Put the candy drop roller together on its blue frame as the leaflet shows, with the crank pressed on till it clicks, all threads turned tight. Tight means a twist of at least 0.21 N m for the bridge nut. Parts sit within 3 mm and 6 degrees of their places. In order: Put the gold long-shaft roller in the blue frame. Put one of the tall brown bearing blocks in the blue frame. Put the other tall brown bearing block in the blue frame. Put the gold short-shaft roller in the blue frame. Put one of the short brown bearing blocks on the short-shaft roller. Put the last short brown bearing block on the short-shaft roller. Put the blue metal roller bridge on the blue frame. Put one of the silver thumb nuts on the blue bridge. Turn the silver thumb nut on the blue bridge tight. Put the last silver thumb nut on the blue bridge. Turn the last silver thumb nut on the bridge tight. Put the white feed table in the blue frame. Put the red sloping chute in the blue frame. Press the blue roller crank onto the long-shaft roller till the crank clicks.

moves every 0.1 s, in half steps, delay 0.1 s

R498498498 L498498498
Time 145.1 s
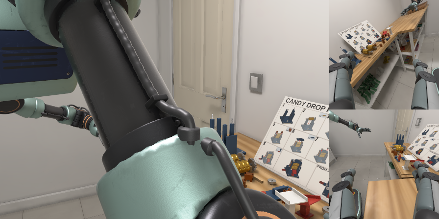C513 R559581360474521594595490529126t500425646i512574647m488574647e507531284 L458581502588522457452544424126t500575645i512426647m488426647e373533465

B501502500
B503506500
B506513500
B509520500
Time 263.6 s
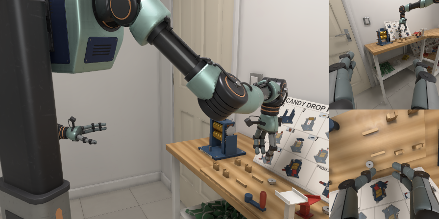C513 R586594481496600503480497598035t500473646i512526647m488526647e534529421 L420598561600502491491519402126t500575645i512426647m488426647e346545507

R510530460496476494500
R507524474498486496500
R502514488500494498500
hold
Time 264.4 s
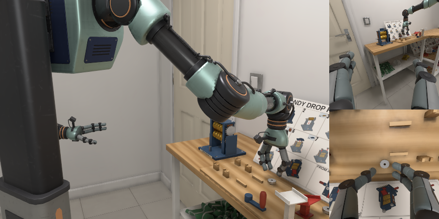C513 R590602471500600500461500592035t500473646i512526647m488526647e534528416 L420598561600502491491519402126t500575645i512426647m488426647e346545507

R496534498
R498536498
R498528500
R498520500
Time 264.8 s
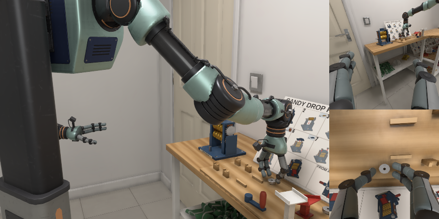C513 R589609471500600500461500592035t500473646i512526647m488526647e532531419 L420598561600502491491519402126t500575645i512426647m488426647e346545507

R498510498
R498502498
Rt500505500i500496500m500496500
Ri500495500m500495500
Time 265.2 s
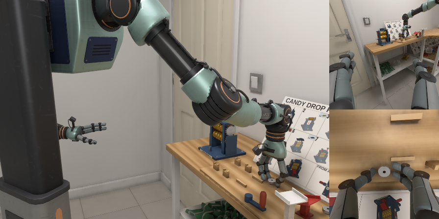C513 R589612471500600500461500592035t500473646i512526647m488525647e531532421 L420598561600502491491519402126t500575645i512426647m488426647e346545507

Rt500505500m500495500
Rt500506500i500495500m500495500
Ri500495500m500495500
Rt500501500i500499500m500499500
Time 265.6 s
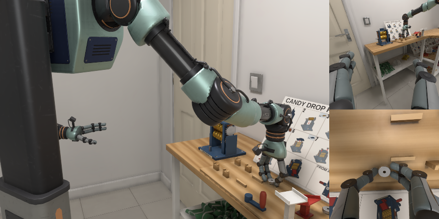C513 R589612471500600500461500592025t500478646i512521647m488520647e531532421 L420598561600502491491519402126t500575645i512426647m488426647e346545507

Rt500510496i500493497m500492497
Rt500518492i500488495m500487495
Rt500518492i500488495m500487495
Rt500517493i500488496m500486495
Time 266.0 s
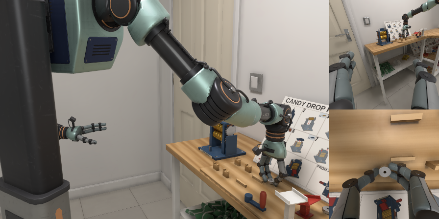C513 R589612471500600500461500592019t500482645i512517646m488518646e531532421 L420598561600502491491519402126t500575645i512426647m488426647e346545507

Rt500517493i500487496m500485495
Rt500518492i500486495m500485494
hold
R498494500i500487495
